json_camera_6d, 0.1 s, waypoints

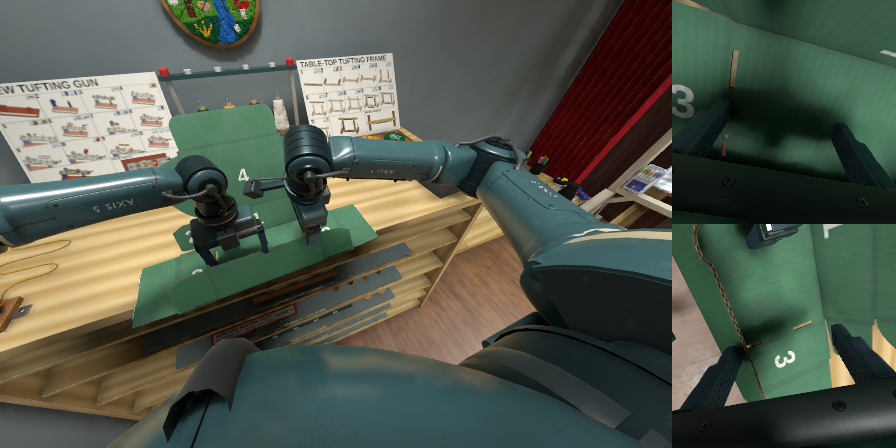R -72 -7 496, -15 43 89, -38 -86 35, 90. L -217 72 511, -1 70 72, 90 -31 31, 100. Base. Camera 428, 0 -70 -71
{"right": {"position": [-0.072, -0.007, 0.496], "rotation": [-0.914, 0.283, -0.291, -0.376, -0.859, 0.347], "gripper": 0.090}, "left": {"position": [-0.217, 0.072, 0.511], "rotation": [-0.439, -0.647, 0.623, 0.899, -0.312, 0.309], "gripper": 0.100}, "base": [0.000, 0.000, 0.000]}

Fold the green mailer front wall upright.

{"right": {"position": [-0.061, 0.006, 0.478], "rotation": [-0.915, 0.282, -0.289, -0.375, -0.860, 0.347], "gripper": 0.090}, "left": {"position": [-0.217, 0.085, 0.521], "rotation": [-0.435, -0.641, 0.632, 0.900, -0.310, 0.306], "gripper": 0.100}, "base": [0.000, 0.000, 0.000]}
